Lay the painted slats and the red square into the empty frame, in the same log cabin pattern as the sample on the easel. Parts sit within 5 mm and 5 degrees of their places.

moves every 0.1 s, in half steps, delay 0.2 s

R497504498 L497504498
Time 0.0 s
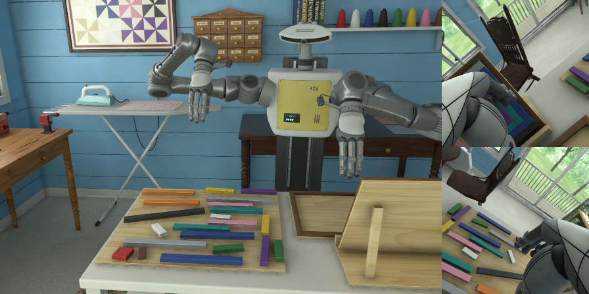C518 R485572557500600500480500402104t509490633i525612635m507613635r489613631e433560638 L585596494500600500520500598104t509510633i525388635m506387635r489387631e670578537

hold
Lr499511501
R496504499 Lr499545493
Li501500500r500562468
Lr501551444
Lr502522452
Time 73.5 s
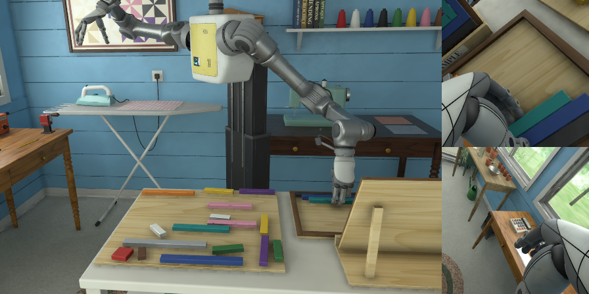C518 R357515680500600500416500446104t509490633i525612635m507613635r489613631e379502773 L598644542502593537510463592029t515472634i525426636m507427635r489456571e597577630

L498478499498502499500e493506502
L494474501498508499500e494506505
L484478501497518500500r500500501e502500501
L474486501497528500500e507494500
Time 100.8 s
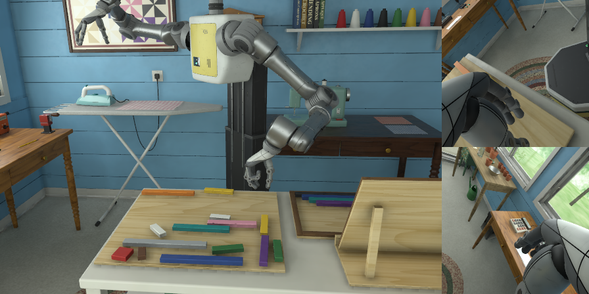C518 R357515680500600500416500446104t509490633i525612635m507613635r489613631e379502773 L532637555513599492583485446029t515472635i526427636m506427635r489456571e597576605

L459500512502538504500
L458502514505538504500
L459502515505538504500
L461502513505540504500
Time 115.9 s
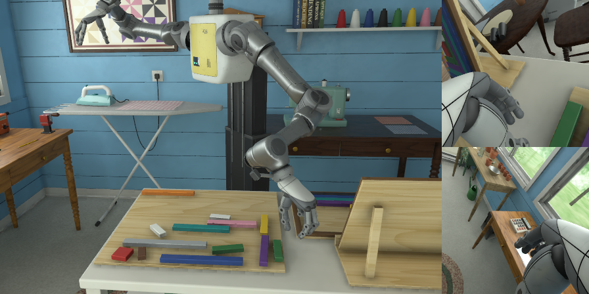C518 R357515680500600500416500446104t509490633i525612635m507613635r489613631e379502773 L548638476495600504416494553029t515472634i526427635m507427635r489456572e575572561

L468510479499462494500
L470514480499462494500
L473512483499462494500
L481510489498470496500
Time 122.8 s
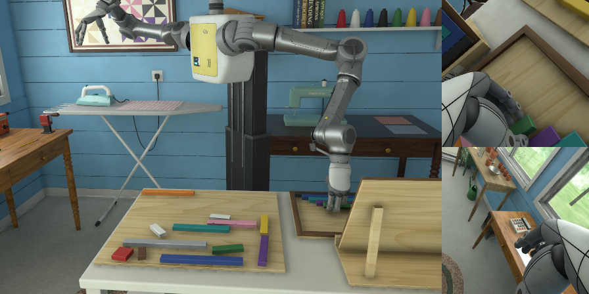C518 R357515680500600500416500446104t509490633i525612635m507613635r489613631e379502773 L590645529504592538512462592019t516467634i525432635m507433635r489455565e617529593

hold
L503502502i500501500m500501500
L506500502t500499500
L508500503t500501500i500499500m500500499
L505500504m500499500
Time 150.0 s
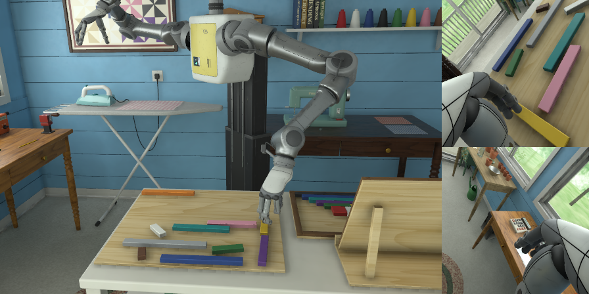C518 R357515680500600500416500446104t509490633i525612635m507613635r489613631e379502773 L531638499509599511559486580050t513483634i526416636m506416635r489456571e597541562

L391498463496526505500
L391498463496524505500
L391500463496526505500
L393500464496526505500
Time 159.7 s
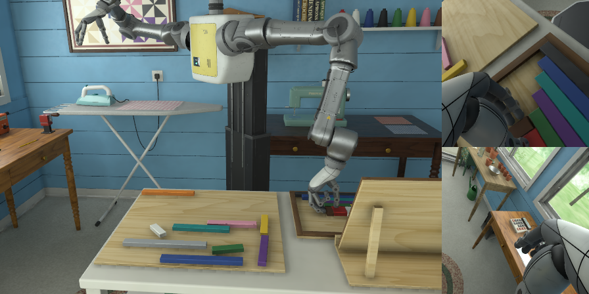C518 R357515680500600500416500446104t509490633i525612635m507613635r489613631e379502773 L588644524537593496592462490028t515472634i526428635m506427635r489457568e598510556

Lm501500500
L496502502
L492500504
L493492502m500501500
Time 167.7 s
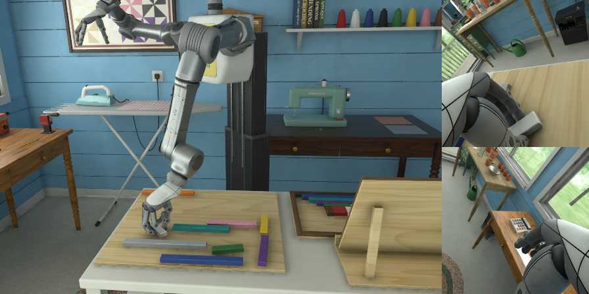C518 R357515680500600500416500446104t509490633i525612635m507613635r489613631e379502773 L450646497500600500580500560019t516468634i526432635m507432635r489456570e486513526

L504462498502502501500
L504456498i500502500r500499498
L503472500
L500490500
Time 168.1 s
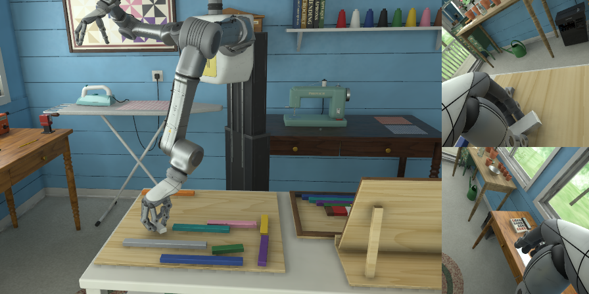C518 R357515680500600500416500446104t509490633i525612635m507613635r489613631e379502773 L451640497499600501580500560019t516467634i525432635m507432635r489456567e488506525

hold
hold
hold
hold
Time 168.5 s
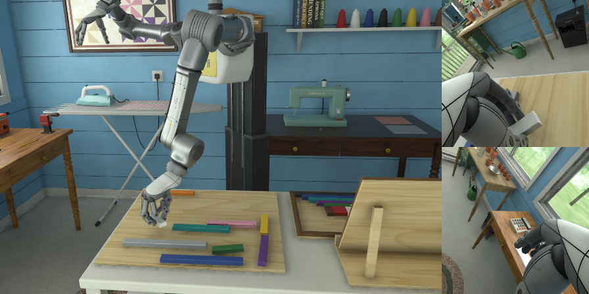C518 R357515680500600500416500446104t509490633i525612635m507613635r489613631e379502773 L450638497499600501580500560019t516467634i526432635m507432635r489456566e488505525

L517498497502498501500
L533498492502494501500
L560498482504490498500e547490487
L585498475505486496500e561488485
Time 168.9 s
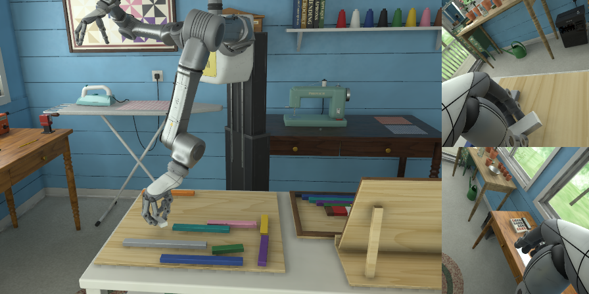C518 R357515680500600500416500446104t509490633i525612635m507613635r489613631e379502773 L453637496499600502579500561019t516467634i526432635m507432635r489456566e491505525

L603498474506484495500e571488485
L613500478506482495500e571490488
L615502482506482495500e573488492
L612502485505482494500e571488495
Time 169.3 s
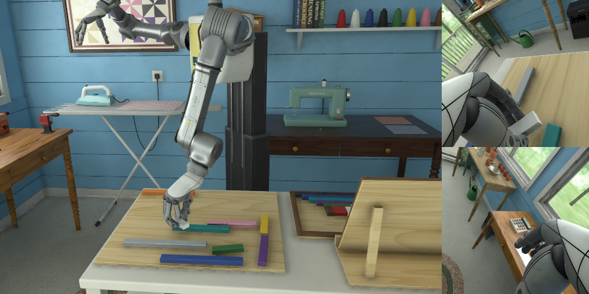C518 R357515680500600500416500446104t509490633i525612635m507613635r489613631e379502773 L473637491502600506572495569019t516467634i526432635m507432635r489456566e506503521

L613502488505482494500
L610500491506482495500
L613502498508482493500
L612502500508482493500
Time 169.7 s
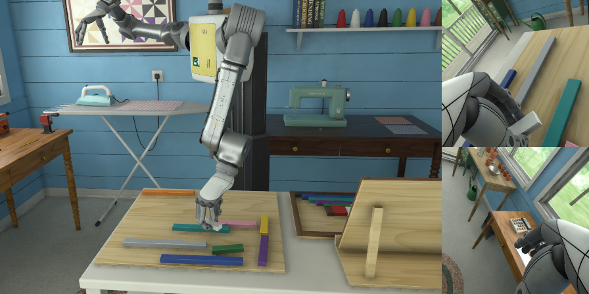C518 R357515680500600500416500446104t509490633i525612635m507613635r489613631e379502773 L497637488505599510562489578019t516467634i526432635m507432635r489456566e521501521

L611502504508482493500
L610500509506482495500
L609500513506482495500
L609500517508482493500
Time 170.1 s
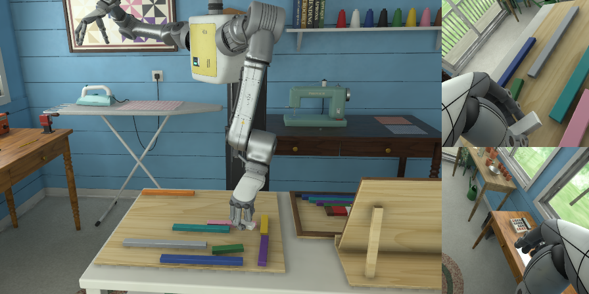C518 R357515680500600500416500446104t509490633i525612635m507613635r489613631e379502773 L520637489507598516550482585019t516467634i526432635m507432635r489456566e534500522

L607500519508482493500
L608500522506482495500
L610502526506482495500
L611502531508482496500
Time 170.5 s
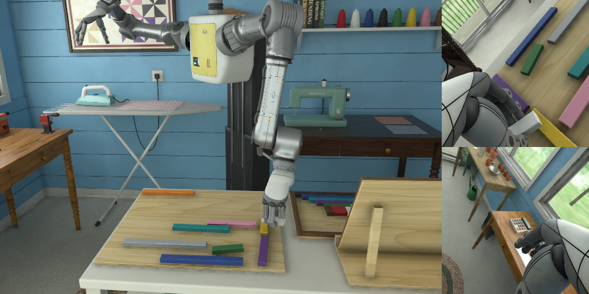C518 R357515680500600500416500446104t509490633i525612635m507613635r489613631e379502773 L543636493509597522538476589019t516467634i526432635m507432635r489456566e547499525

L608504535508482496500
L609508537507482498500
L608512542508482499500
L610514546508482499500
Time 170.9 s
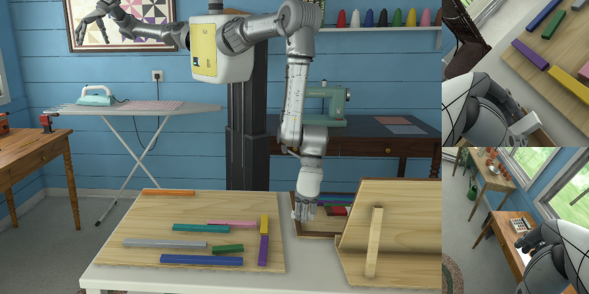C518 R357515680500600500416500446104t509490633i525612635m507613635r489613631e379502773 L565637500508595529525470592019t516467634i526432635m507432635r489456566e559499530

L604514544507482498500
L593514543507484498500
L568512532506486499500
L545510523503490500500
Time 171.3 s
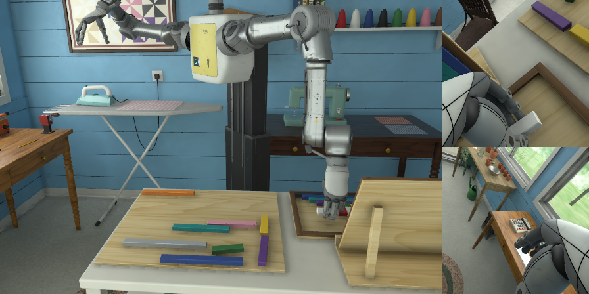C518 R358515680500600500416500446104t509490633i525612635m507613635r489613631e379502773 L586640510505593536513464592019t516467634i526432635m507432635r489456566e568502534

L522506511
hold
L500500503
hold
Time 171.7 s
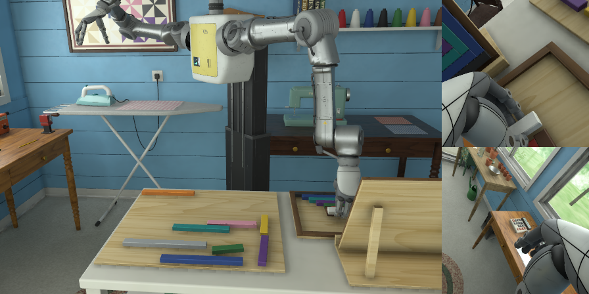C518 R357515680500600500416500446104t509490633i525612635m507613635r489613631e379502773 L592641513504593537509463592019t516467634i526432635m507432635r489456566e570504534

L500502503t499496499
L502512501
L501522498500502503500
L501524498t499496499
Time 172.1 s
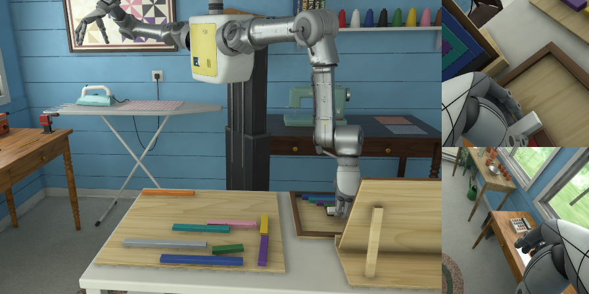C518 R357515680500600500416500446104t509490633i525612635m507613635r489613631e379502773 L592641513504593537509463592019t516467634i526432635m507432635r489456566e570505534

L503518500t499496499
L500510503t499496499
Lt499496499
Lt499496499
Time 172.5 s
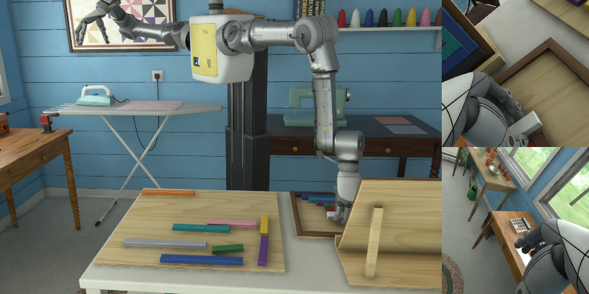C518 R357515680500600500416500446104t509490633i525612635m507613635r489613631e379502773 L592645512503593538510462592019t516467634i525432635m507432635r489456566e570509534

Lt499496499
Lt499496499
Lt499496499e516492509
Lt499496499e522488514
Lt499496499e524488515
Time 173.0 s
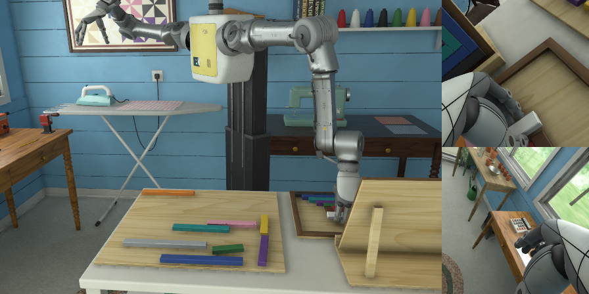C518 R357515680500600500416500446104t509490633i525612635m507613635r489613631e379502773 L592645512503593537510463592019t516467634i525432635m507432635r489456566e571509534

Lt499496499
L502502501t499496499e519494511
Lt499496499e519490514
Lt499496499
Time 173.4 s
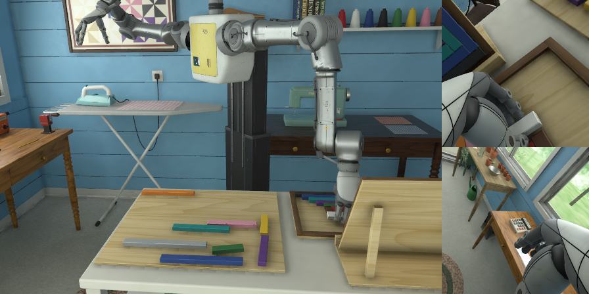C518 R358515680500600500416500446104t509490633i525612635m507613635r489613631e379502773 L592645512503593537510462592019t516467634i525433635m507432635r489456566e575508537

Lt499496499e513492509
L502500501t500498500i501500500m500501500
L506500502t500499500i501500500m500499500
L505500504t500501500i500499500
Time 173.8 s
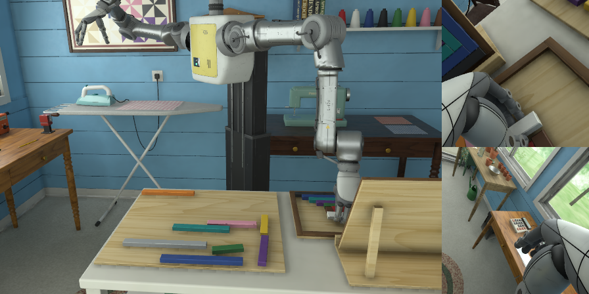C518 R357515680500600500416500446104t509490633i525612635m507613635r489613631e379502773 L592645512503593537510463592019t516467634i526432635m507432635r489456566e578508539

Lm500499500
L502498504t500501500i499499500m500499500
L501496506t500502500i500498500m500498500
L502496511t500503500i500496500m500496500r500500501
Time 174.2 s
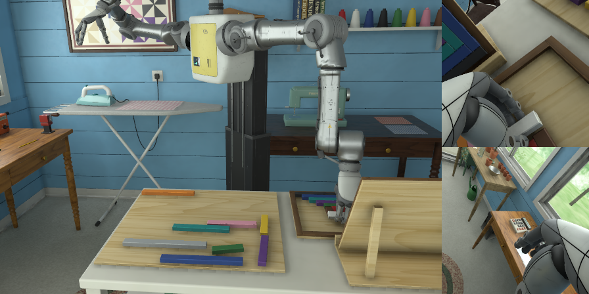C518 R357515680500600500416500446104t509490633i525612635m507613635r489613631e379502773 L592645512503593537510462592021t515469634i526431635m507431635r489456566e578508539

L503500517r500501503
L504500518r500501504
L502500514
L500500510
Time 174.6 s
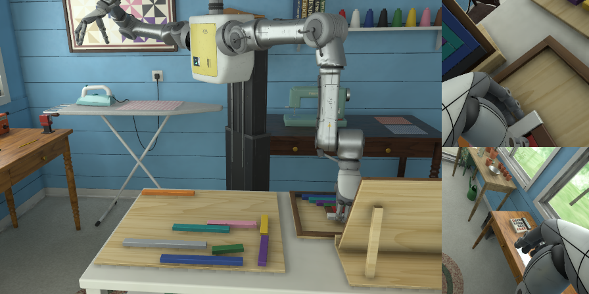C518 R357515680500600500416500446104t509490633i525612635m507613635r489613631e379502773 L593644515503593537510462592028t515471634i526427635m507427635r489456568e578507539

L499502504
L500502500
L500502493
L499492492
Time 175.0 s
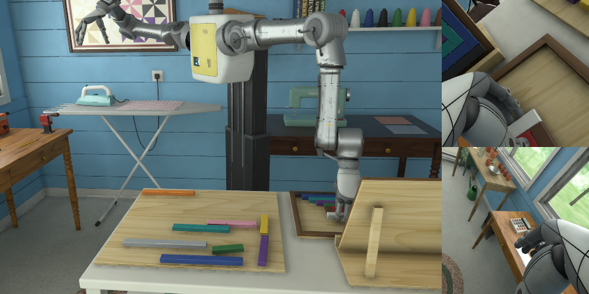C518 R357515680500600500416500446104t509490633i525612635m507613635r489613631e379502773 L593644516503593537510463592029t515471634i526427635m507426635r489457570e578506539

L498478493r500500501
L493460490
L486446482
L474432468
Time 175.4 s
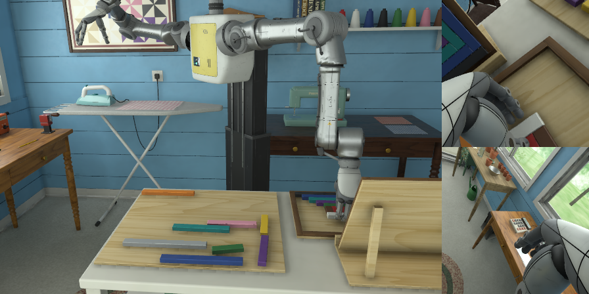C518 R357515680500600500416500446104t509490633i525612635m507613635r489613631e379502773 L592641514503593538510462592029t515471634i526427635m507427635r489457570e578503539

L461426454
L462440457
L476466472
L485486487
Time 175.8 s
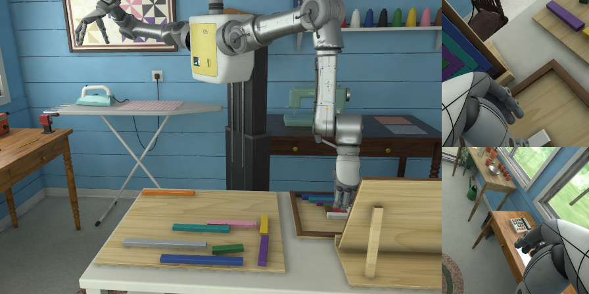C518 R357515680500600500416500446104t509490633i525612635m507613635r489613631e379502773 L586627506503593537510463592029t515472634i526427635m507427635r489457571e574491539

L491492489499500502500
L490490490
L484490491500500503500
L484490491502500501500
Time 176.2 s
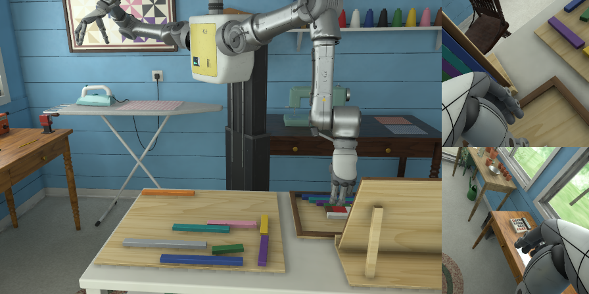C518 R358515680500600500416500446104t509490633i525612635m507613635r489613631e379502773 L584623502502593537510463592029t515472634i526427635m507427635r489457571e573489540

L490490490
L493492490
L490492490498500499500e488486499
Re500496497 L490490490e485484497
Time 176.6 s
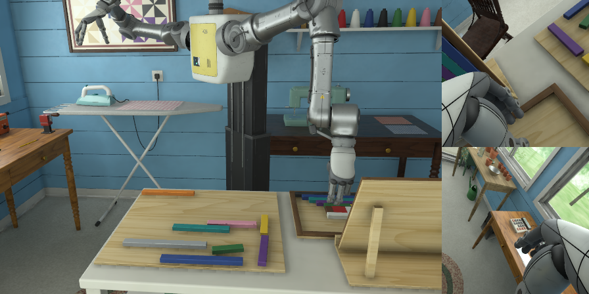C518 R357515680500600500416500446104t509490633i525612635m507613635r489613631e379502773 L581621500502592538511462592029t515472634i526427635m507427635r489457571e573487540

L474484481e476478495
L444472454
L431476445500498500500
L445486457497498500500
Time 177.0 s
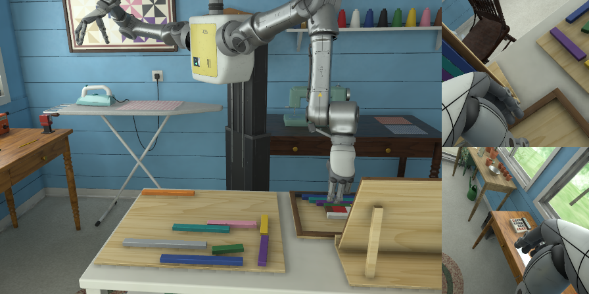C518 R358515680500600500416500446104t509490633i525612635m507613635r489613631e379502773 L579618496503593537510462592029t515472634i526427635m507427635r489457571e570485539

L468498479494498501500
L477502491
L480500490
L483496483497498500500e525500511
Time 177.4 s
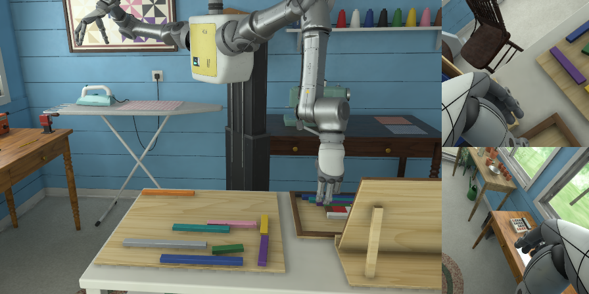C518 R357515680500600500416500446104t509490633i525612635m507613635r489613631e379502773 L568615488502593536509464593029t515472634i526427635m507427635r489457571e564484537

L479502485494496501500e546510519
L476510492e533512512
L477506491494498501500
L452508477490494500500e520522503
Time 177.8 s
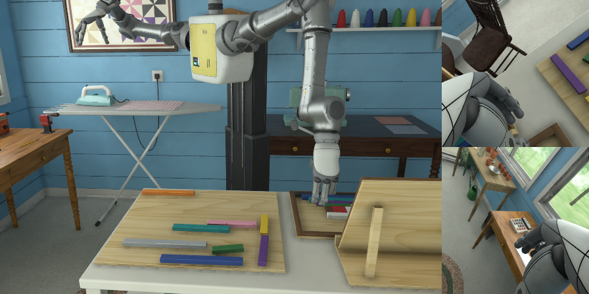C518 R357515680500600500416500446104t509490633i525612635m507613635r489613631e379502773 L564614484502594535508465593029t515472634i526427635m507427635r489457571e571486539

L420514464484492501500e540550510
L402522461482490501500
L405528468480488500500
L400534474480488500500
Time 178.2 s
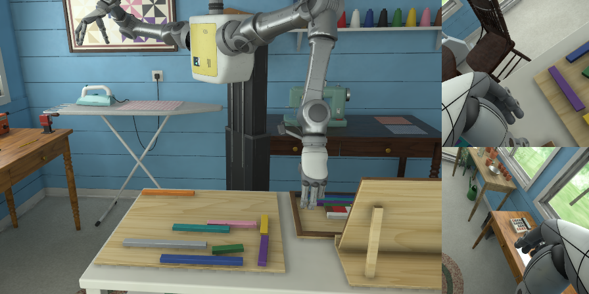C518 R357515680500600500416500446104t509490633i525612635m507613635r489613631e379502773 L551616479501596528504472596029t515472634i526427635m507427635r489457571e579497541

L399536483480490500500
L395538490480490500500
L396540493481488499500
L398544497481490499500
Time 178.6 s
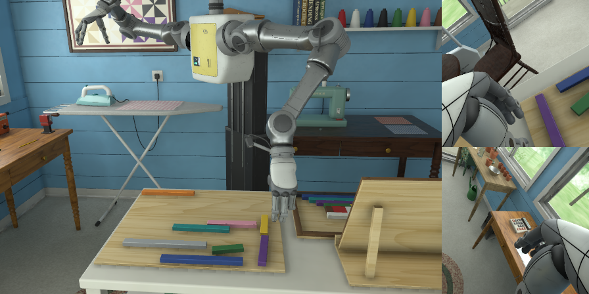C518 R358515680500600500416500446104t509490633i525612635m507613635r489613631e379502773 L531623473499599515496485599029t515472634i526427635m507427635r489457571e582523542

L404546499483490500500
L419550503488494499500e445588497
L439552502493496500500e448568497
L464546501
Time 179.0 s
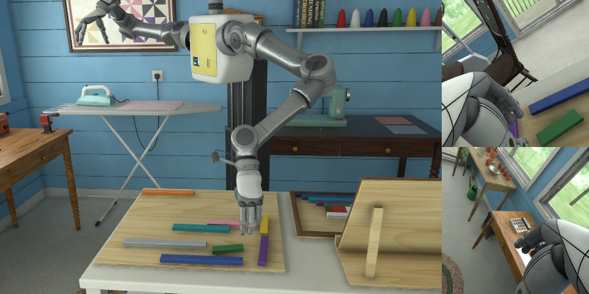C518 R357515680500600500416500446104t509490633i525612635m507613635r489613631e379502773 L509632471500600502488497599029t515472634i526427635m507427635r489457571e572547542

L483538503
L496520502
L500508503
hold
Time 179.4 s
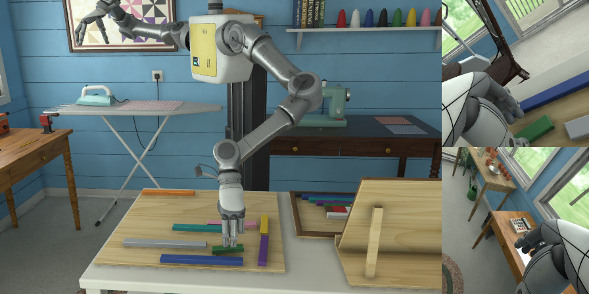C518 R357515680500600500416500446104t509490633i525612635m507613635r489613631e379502773 L502641471500600501487499599029t515472634i526427635m507427635r489457571e566555543

hold
L502502501
Le501528516
Le500562537
Le494582552
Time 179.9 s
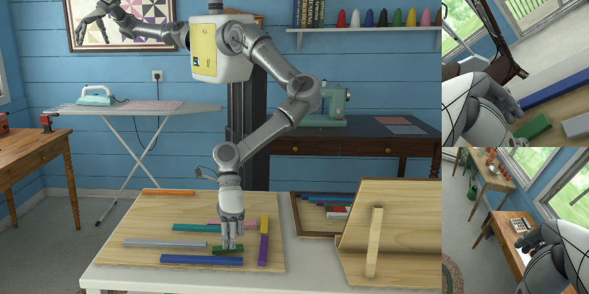C518 R357515680500600500416500446104t509490633i525612635m507613635r489613631e379502773 L502641471500600500487500599029t515472634i526427635m507427635r489457571e566557544

L502500501e484584555
L502500501498500499500e473584557
Le462582559
Le450580558
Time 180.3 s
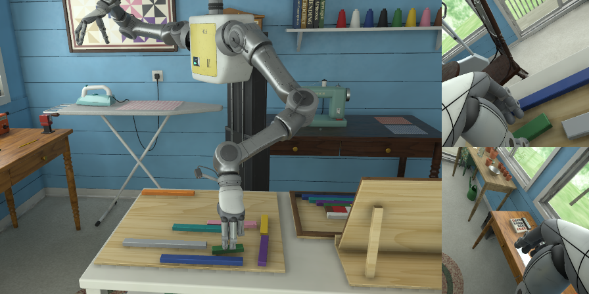C518 R357515680500600500416500446104t509490633i525612635m507613635r489613631e379502773 L502641471499600501487499599029t515472634i526427635m507427635r489457571e564574555

Le439576557
Le428570554
Le421560551
Le413552545
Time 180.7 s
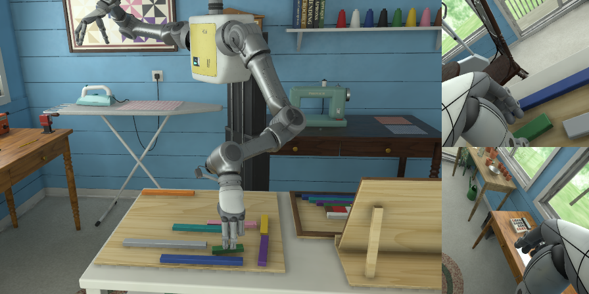C518 R357515680500600500416500446104t509490633i525612635m507613635r489613631e379502773 L502641471500600501487499599029t515472634i526427635m507427635r489457571e552590568

L499502502e416540537
Le446522520
hold
hold
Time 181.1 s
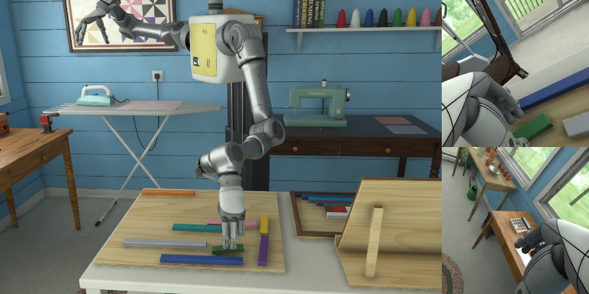C518 R357515680500600500416500446104t509490633i525612635m507613635r489613631e379502773 L502641471499600501487499599029t515472634i526427635m507427635r489457571e537598576

L502510501
L502518501
L502524501
L502522501
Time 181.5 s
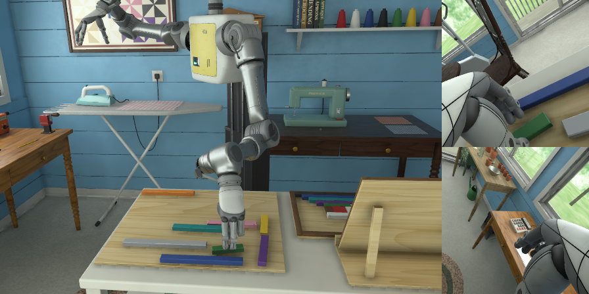C518 R357515680500600500416500446104t509490633i525612635m507613635r489613631e379502773 L503643471500600500487500599029t515472634i526427635m507427635r489457571e537599576

L502514501
hold
hold
Lt500498500i500502500m500502500
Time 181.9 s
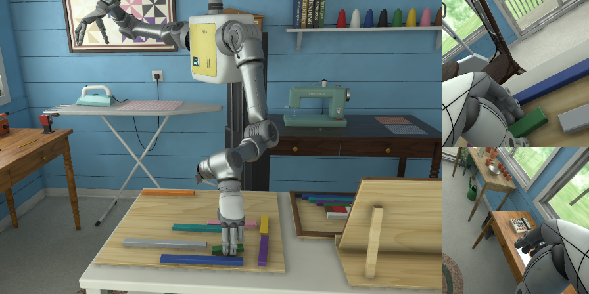C518 R357515680500600500416500446104t509490633i525612635m507613635r489613631e379502773 L503646471500600500487500599029t515472634i526427635m507427635r489457571e537599576

Lt501495500i500505500m500505500
Li500505500m500505500
Lt501496500i500505500m500505500
Lt500499500i500501500m499501500
Lt500496499i499501499m499501499r500500499
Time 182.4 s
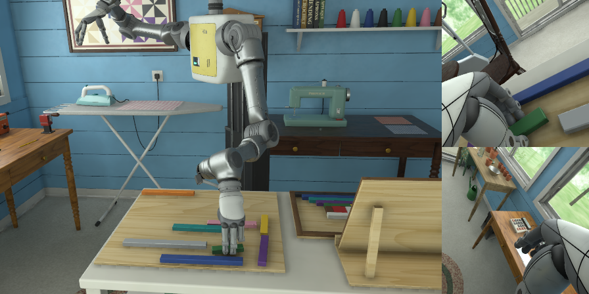C518 R357515680500600500416500446104t509490633i525612635m507613635r489613631e379502773 L503646471500600500487500599020t516468634i526432636m507431635r489457571e537599576

L502498501r500500497
L502486501t500495499i500503499m500503499
L503470500500502500500t500496499r500500497
L508462503500506500500t500496499r500499498
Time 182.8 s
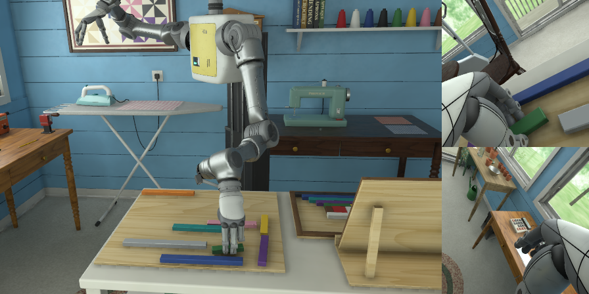C518 R357515680500600500416500446104t509490633i525612635m507613635r489613631e379502773 L503645471500600500487500599019t516467634i525432635m506432635r489456569e537599576

L517462510503514500500t500495499r500499498
L532474521506524502500
L545484530509532501500
L557494537507538500500
